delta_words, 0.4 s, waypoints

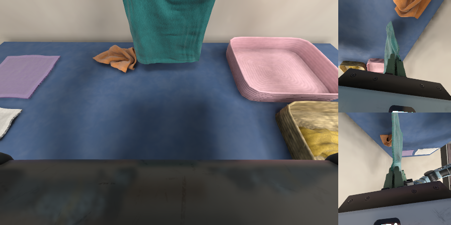R 110 75 418, -84 51 16, -8 16 -98, 3. L -129 70 417, 37 91 18, -4 -18 98, 3. Base. Head 0 61. Camera 376, 0 88 48, 100 0 0

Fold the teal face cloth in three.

R down 28 away 36 tipaway 2 cw 2 tipright 1 close 3 L down 29 away 36 tipaway 3 ccw 1 tipleft 1 close 2 B500500500
